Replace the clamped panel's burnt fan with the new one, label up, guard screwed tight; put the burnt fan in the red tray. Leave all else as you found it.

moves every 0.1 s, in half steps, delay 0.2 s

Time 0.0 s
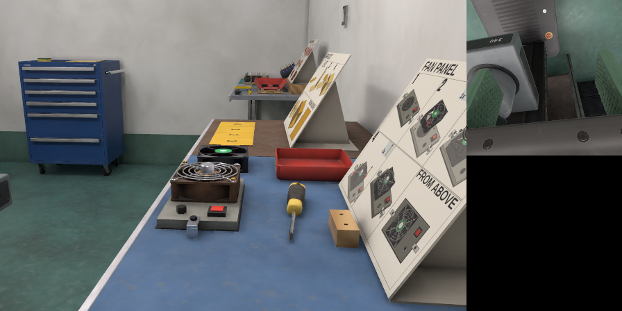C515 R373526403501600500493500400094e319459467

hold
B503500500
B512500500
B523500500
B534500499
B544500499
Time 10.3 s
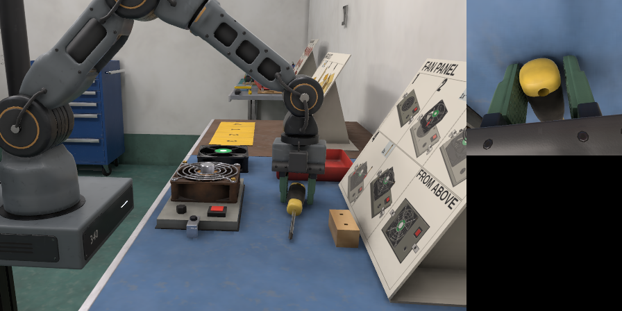C515 R531572443500600500598500481038e459478447

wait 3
R500500500500500500497
hold
hold
R500488500504500499500
R501474502507502497500
R505466502510504498500
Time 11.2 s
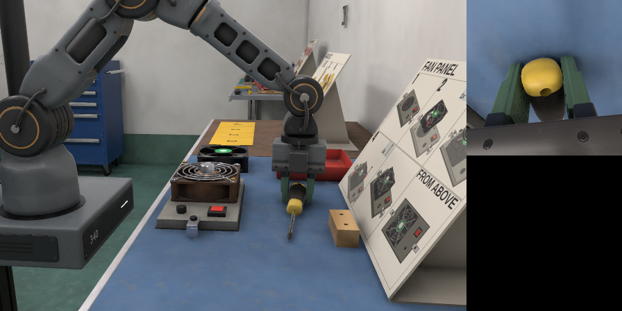C515 R531572443500600500598500481033e459478447

R512468504512508498500
R517468506514516497500
R521464509514520497500
R524466508513522495500
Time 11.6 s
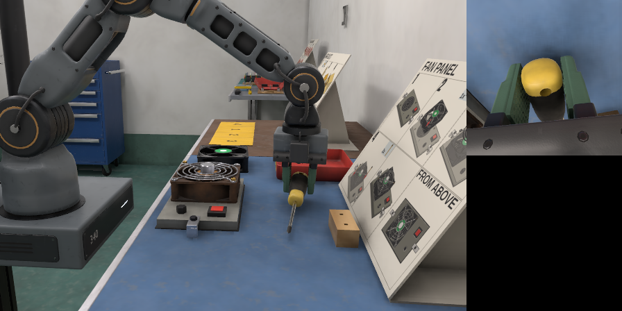C515 R533566444502600507598500478033e457476446

R526468507515524494500
R527466504515528494500
R527466503515528494500
R525466503514530492500
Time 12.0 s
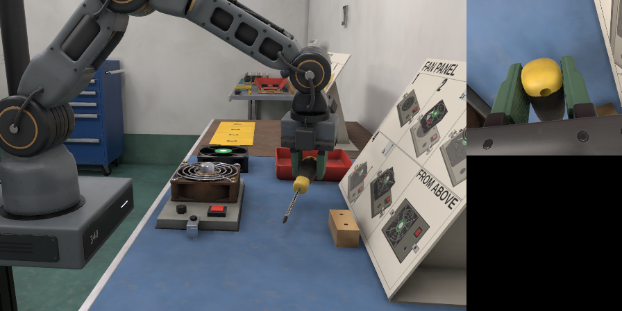C515 R538558445507598518593500462033e456476445

R522466502515530490500
R521468498513530489500
R519470493513532489500
R516472492513532489500
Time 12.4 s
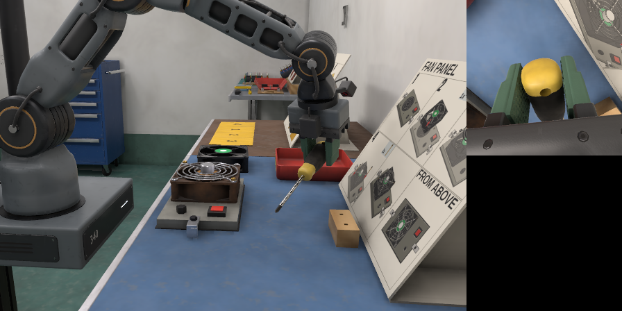C515 R543551446518595526582500443033e455475443

R514472491511532489500
R509474490508532488500
R506476489508532488500
R502480489508532488500
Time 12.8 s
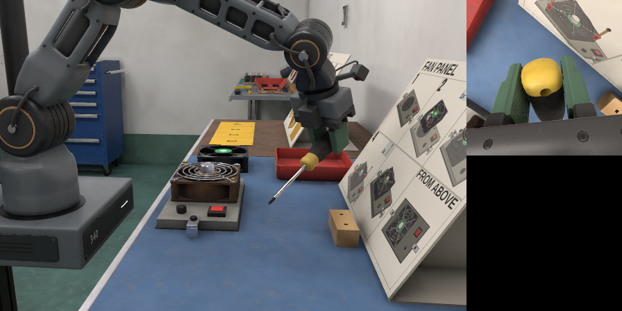C515 R547545444532590528566500425033e452472443

R500482489506532489500
R498486490505532490500
R496488491503530490500
R494490490503530492500
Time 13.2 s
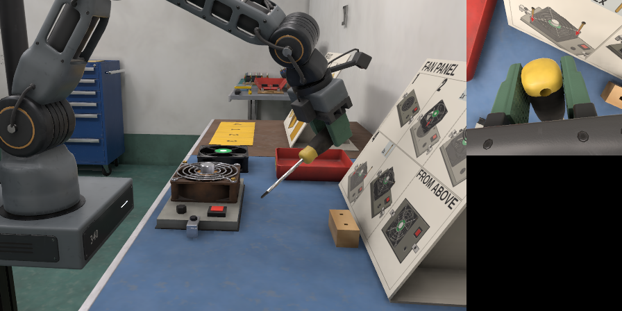C515 R548540442546585524546500411033e446469443

R492492490502528493500
R493494492502526493500
R491498493502526493500
R491500493500524496500
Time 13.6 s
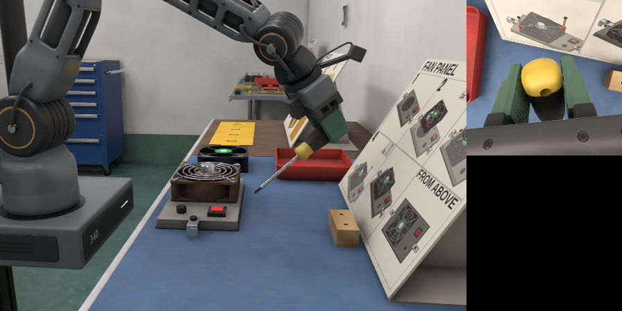C515 R546538439556582514525500403033e441466444

R492500495499522496500
R492502495499520498500
R492508495499518498500
R492510495500516500500
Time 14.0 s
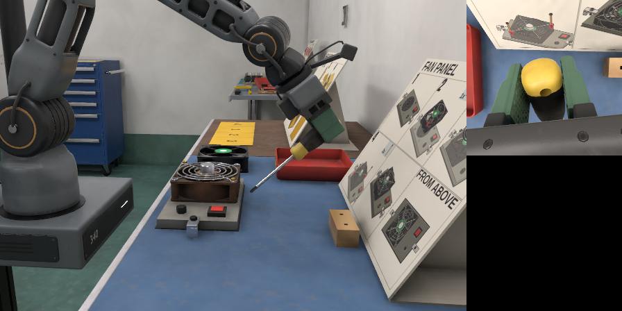C515 R545538438561579504507500400033e437464446

R492512495500514500500
hold
R497502499
hold
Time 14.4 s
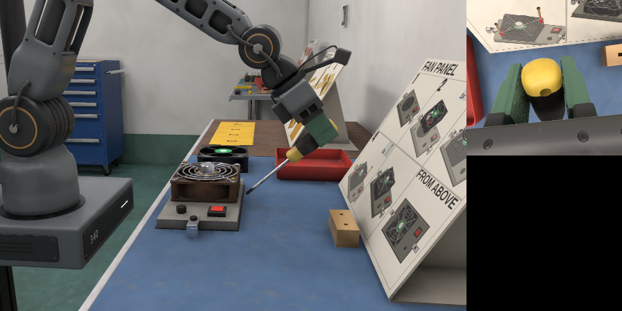C515 R543540437562579497495500400033e436464447

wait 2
R500500500
R500502500
hold
R498504501
R496504500
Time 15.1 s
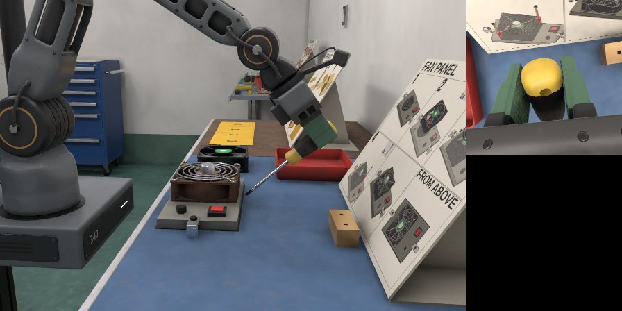C515 R542541437562579496494500400033e436464447

R496506500
R497504499
R497504499
R496504500
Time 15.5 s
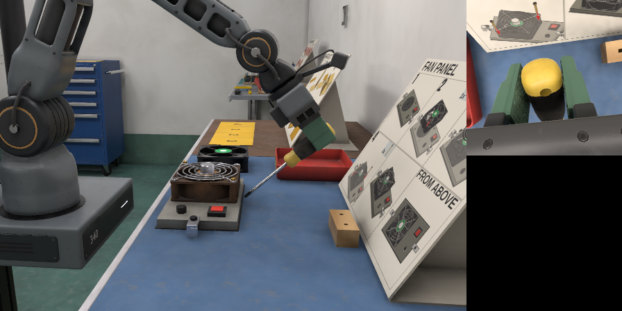C515 R542542437562579496494500400033e436464447

hold
R496502501
R496504501
R496502501
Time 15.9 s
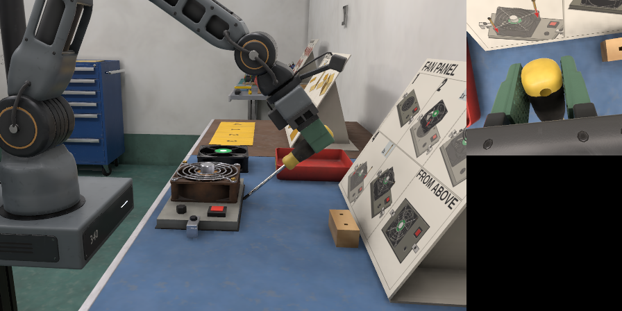C515 R541543437562578496494500400033e436464447

R496500501
hold
hold
hold
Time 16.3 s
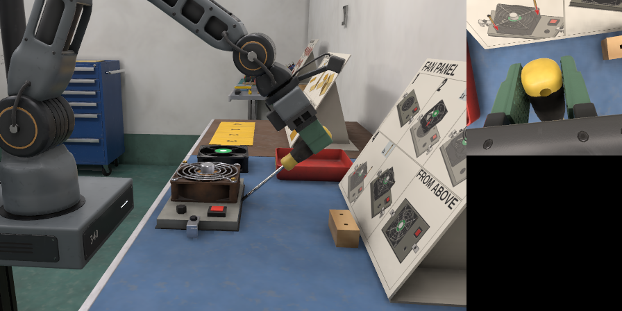C515 R540543437562578496494500400033e436463447

R496496500501500504500
R489492500500502506500
R487490501501502508500
R486490503501500508500
R485490501501500508500
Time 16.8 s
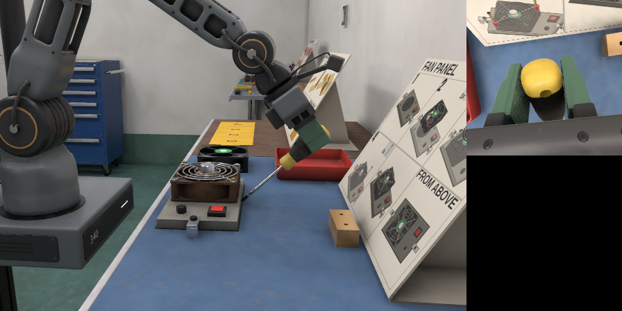C515 R539542437560580496494500400033e435463447

R485490501501500508500
R487490501500500511500
R487490499500500511500
R487492501501500508500
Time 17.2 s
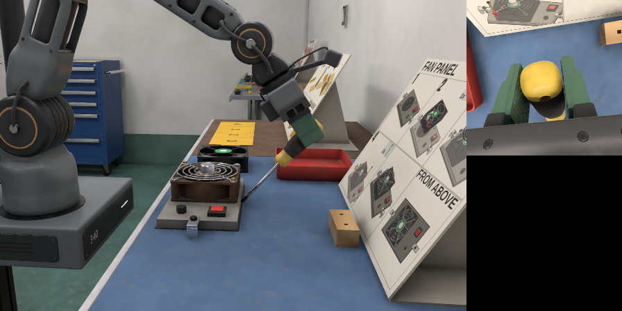C515 R537540438556583497494500400033e433462447

R485492501501500508500
R485492501501500508500
R485492501501500508500
R487494499500500506500
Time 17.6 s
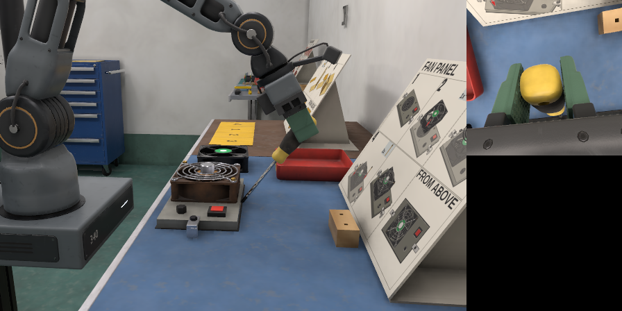C515 R534538438550587497494500400033e431462447

R485494499501500508500
R484494502501500508497
R484494502501500508500
R484494502502500510500
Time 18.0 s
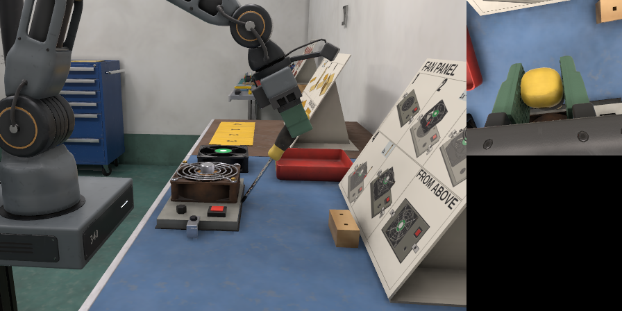C515 R531537437545589497494500400032e430461447

R484494502502500510500
R484494502501500508500
R484494502501500508500
R485496501502500510500
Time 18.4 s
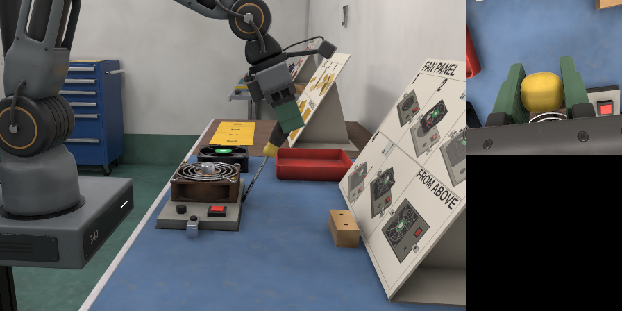C515 R527535438539592498494500400032e428461448

R485496501502500510500
R484496502501502508500
R485496501501502508500
R492498501
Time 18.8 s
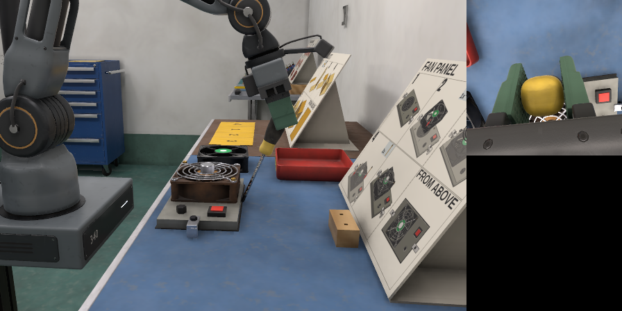C515 R524534438534594498494500400032e427461448

hold
hold
R492498501500500504500
R485496501501500508500
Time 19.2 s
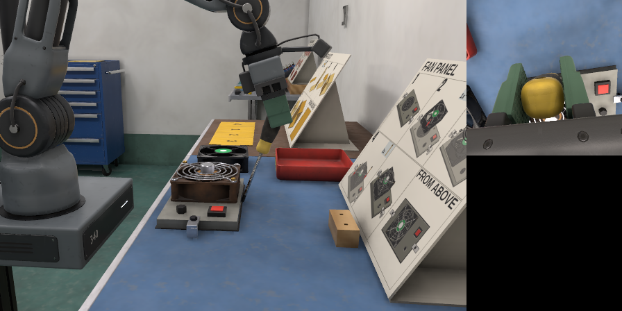C515 R522533438531595498494500400032e427460448

R483496500502500510500
R485496499501500508500
R483496500501500508500
R481498501501500508500
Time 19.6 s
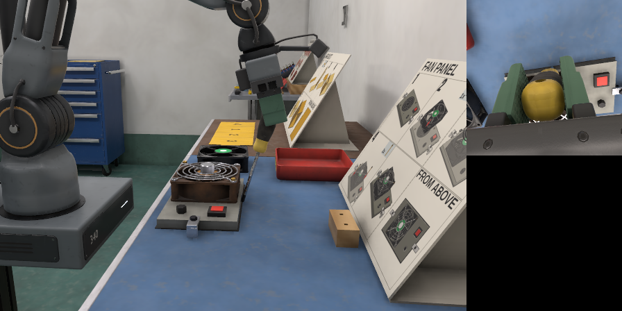C515 R520533438526597498494500400032e426460448

R483498500502500510500
R485498501500500511500
R485498501499500509500
R484498502501500508500
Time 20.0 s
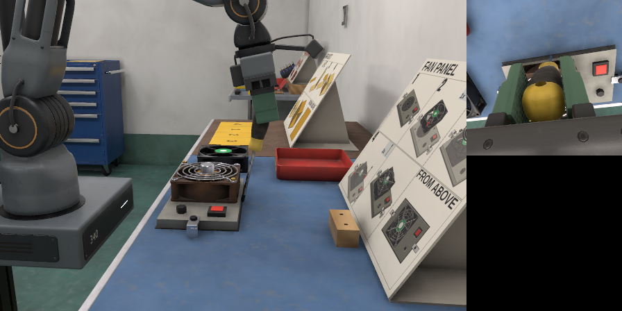C515 R516532438520598499494500400032e425460448

R483498500501500508500
R485498499499500509500
R484498502499500509500
R482498503502500510500
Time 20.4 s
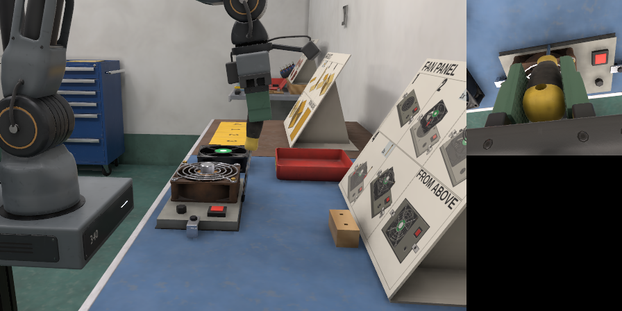C515 R513532439514599499494500400032e424460448

R484498502501500508500
R485498499501500508500
R483498500501500508500
R483498500500500511500
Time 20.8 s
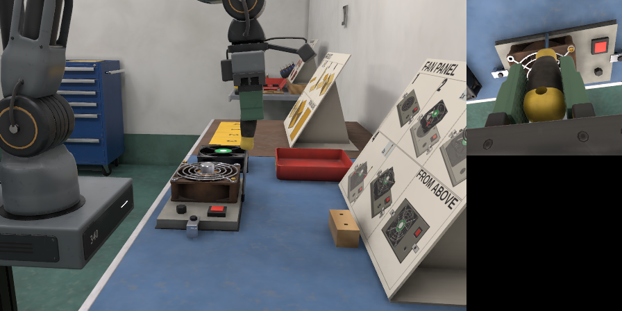C515 R509531439509600499494500400032e424460448

R484500502500500511500
R485500501501500508500
R490500502
hold
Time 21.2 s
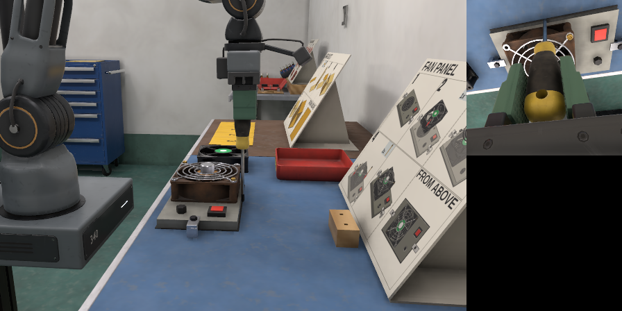C515 R506531439502600500494500400032e423460448

hold
R500498500501500502500
hold
hold
R500500500500500500490
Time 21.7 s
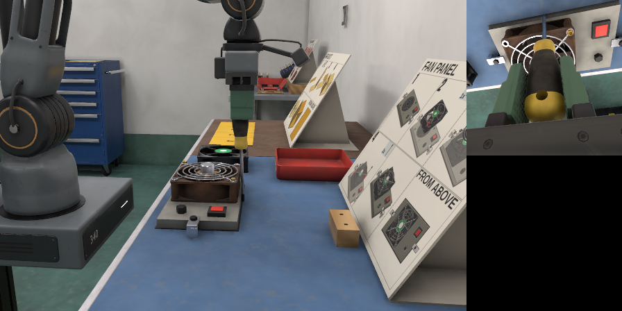C515 R505531439501600500494500400032e423460448

R500500500500500500490
R500500500500500500490
hold
hold
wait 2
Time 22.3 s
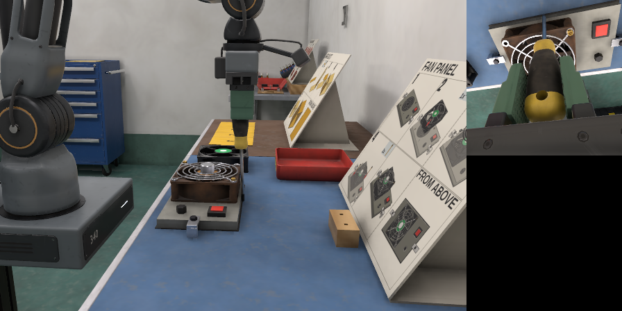C515 R505531439501600500494500400031e423460448

R499490498
R501478497
R504466499
R504458499
R502452499
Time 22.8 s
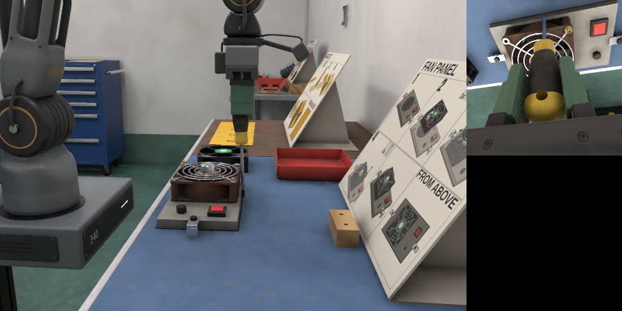C515 R505528439501600500494500400031e423460448

R497452497
R493458492
R489468483
R487480471
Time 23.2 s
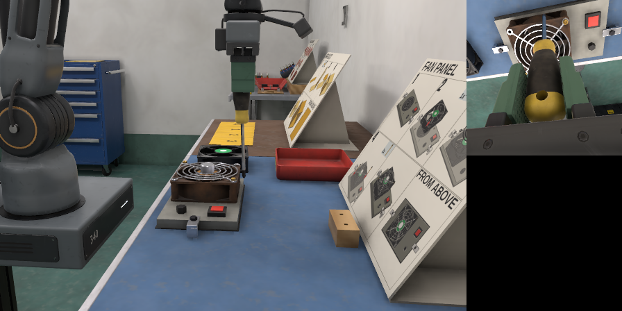C515 R505518439501600500494500400031e421459448

R484490463
R486498469
R490502478
R494502490
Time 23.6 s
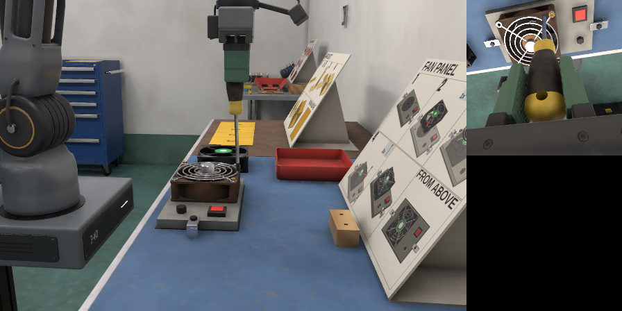C515 R502515432501600500494501400031e419459448

hold
R500498500
hold
hold
hold
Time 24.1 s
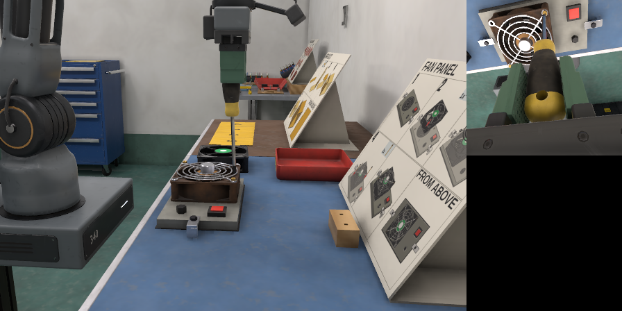C515 R501515430501600500494500400031e418459447

R499502498
R497504499
R497502499
hold
hold
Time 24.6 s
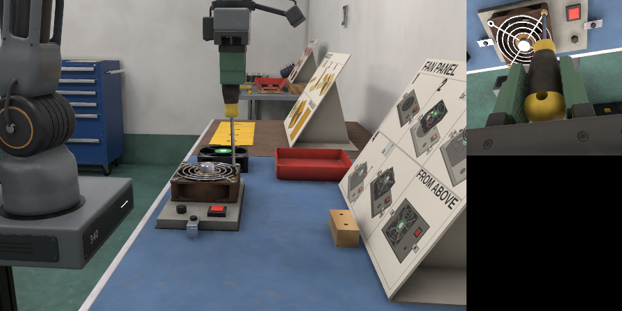C515 R501516430501600500494500400031e418459447

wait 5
R500498500
R498498501
R498498501
hold
R500498500
hold
hold
hold
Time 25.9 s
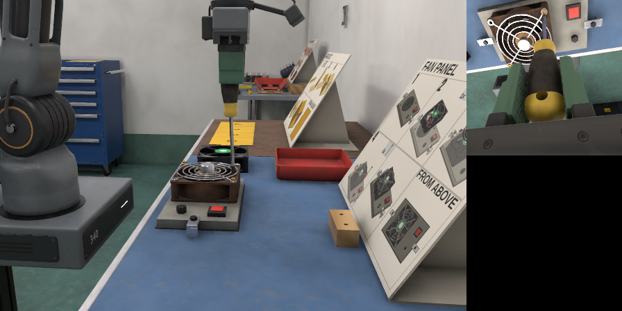C515 R500515430501600500494500400031e417459448

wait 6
R500502500
hold
R500504500
hold
R500502500
R500502500
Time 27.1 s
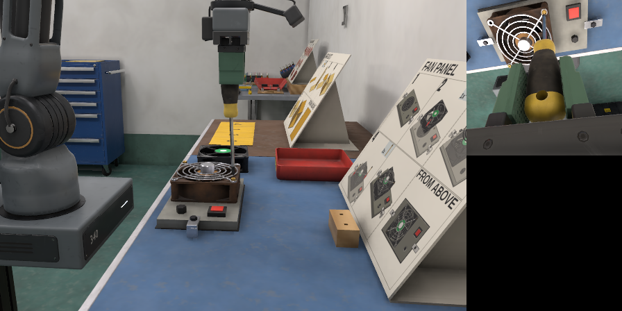C515 R500516430501600500494500400031e417459448

R500504500
R500504500
hold
R500502500
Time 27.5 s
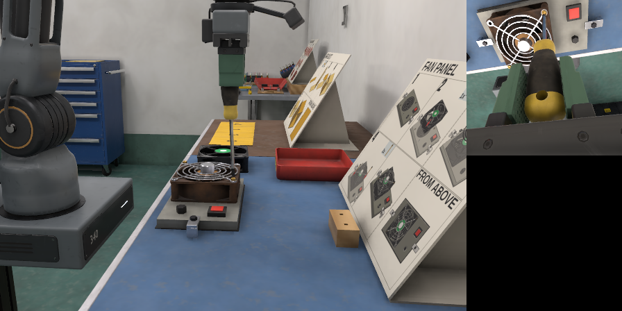C515 R500516430501600500494500400031e418459448

R500502500
R500504500
hold
R500504500
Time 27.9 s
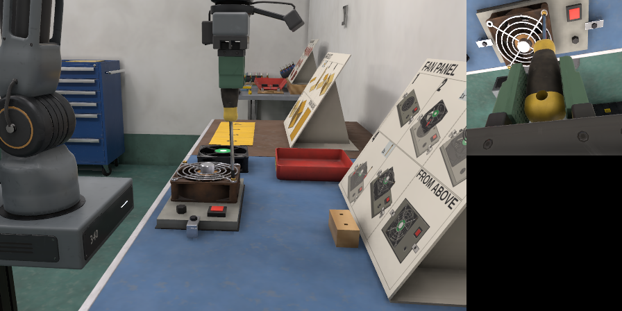C515 R500517430501600500494500400031e418459448

hold
R500504500
hold
hold
R500502500
R500500500
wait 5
R500502500
hold
R500504500
hold
hold
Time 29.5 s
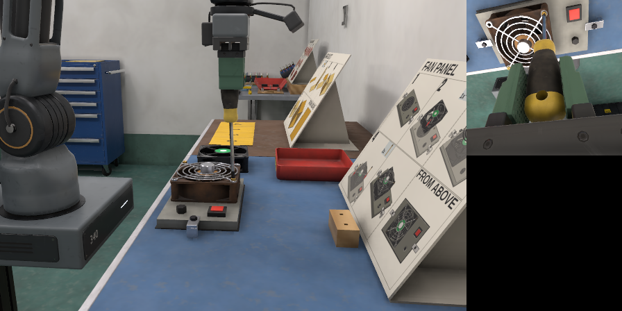C515 R500518430501600500494500400031e418459448

hold
hold
R500502500
hold
R500504500
hold
hold
R502502499
hold
R502504499
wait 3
